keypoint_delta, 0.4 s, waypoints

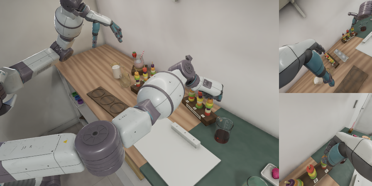R 288 592 709, 23 88 41, 87 0 -49, 5, tips 21 40 153, 24 76 155, 9 54 93. L -214 358 955, 0 100 0, -95 0 -32, 119, tips 22 14 152, 30 -130 154, 6 -130 154. Base. Camera 756, -7 60 80, 99 11 0

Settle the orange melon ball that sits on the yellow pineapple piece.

R498501500505499498496499503t500505500i500495500m500500499 L500500500 B500500500
